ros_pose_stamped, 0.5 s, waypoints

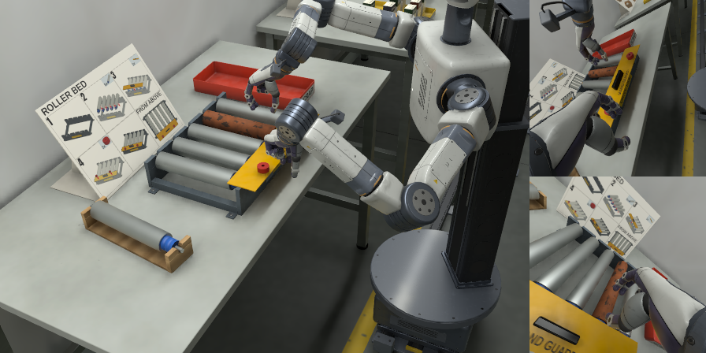R 576 15 168, 1 0 -100, 86 -51 0, 44, tips 15 18 125, 24 76 126, 6 76 125, -10 40 66, -21 39 60. L 530 290 158, 0 0 -100, -22 98 0, 44, tips 15 -18 125, 23 -76 126, 6 -77 125, -10 -40 66, -21 -39 60. Base. Camera 630 1476 1032, -2 -80 -60, -100 7 -5
right_pose: {position: {x: 0.5764, y: 0.0154, z: 0.1679}, orientation: {x: 0.870, y: 0.492, z: 0.003, w: 0.000}}
right_gripper: {position: 0.0436}
right_thumb: {thumb_x: 0.0152, thumb_y: 0.0178, thumb_z: 0.1246}
right_index: {index_x: 0.0238, index_y: 0.0764, index_z: 0.1257}
right_middle: {middle_x: 0.0060, middle_y: 0.0763, middle_z: 0.1254}
right_ring: {ring_x: -0.0101, ring_y: 0.0404, ring_z: 0.0661}
right_little: {little_x: -0.0211, little_y: 0.0387, little_z: 0.0599}
left_pose: {position: {x: 0.5303, y: 0.2899, z: 0.1585}, orientation: {x: 0.111, y: -0.994, z: 0.001, w: 0.002}}
left_gripper: {position: 0.0437}
left_thumb: {thumb_x: 0.0152, thumb_y: -0.0178, thumb_z: 0.1246}
left_index: {index_x: 0.0233, index_y: -0.0765, index_z: 0.1257}
left_middle: {middle_x: 0.0058, middle_y: -0.0766, middle_z: 0.1254}
left_ring: {ring_x: -0.0097, ring_y: -0.0404, ring_z: 0.0664}
left_little: {little_x: -0.0210, little_y: -0.0387, little_z: 0.0600}
base: {forward: 0.0000, left: 0.0000, turn_left: 0.000}

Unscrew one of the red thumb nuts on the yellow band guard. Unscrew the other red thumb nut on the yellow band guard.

right_pose: {position: {x: 0.5435, y: 0.0139, z: 0.1602}, orientation: {x: 0.944, y: 0.330, z: 0.000, w: -0.001}}
right_gripper: {position: 0.0300}
right_thumb: {thumb_x: 0.0152, thumb_y: 0.0228, thumb_z: 0.1241}
right_index: {index_x: 0.0233, index_y: 0.0713, index_z: 0.1251}
right_middle: {middle_x: 0.0060, middle_y: 0.0727, middle_z: 0.1249}
right_ring: {ring_x: -0.0102, ring_y: 0.0407, ring_z: 0.0660}
right_little: {little_x: -0.0209, little_y: 0.0387, little_z: 0.0595}
left_pose: {position: {x: 0.5599, y: 0.2545, z: 0.1505}, orientation: {x: -0.072, y: -0.997, z: 0.003, w: -0.001}}
left_gripper: {position: 0.0291}
left_thumb: {thumb_x: 0.0157, thumb_y: -0.0243, thumb_z: 0.1236}
left_index: {index_x: 0.0233, index_y: -0.0715, index_z: 0.1250}
left_middle: {middle_x: 0.0062, middle_y: -0.0719, middle_z: 0.1248}
left_ring: {ring_x: -0.0097, ring_y: -0.0404, ring_z: 0.0648}
left_little: {little_x: -0.0208, little_y: -0.0387, little_z: 0.0595}
base: {forward: -0.0001, left: -0.0001, turn_left: 0.000}
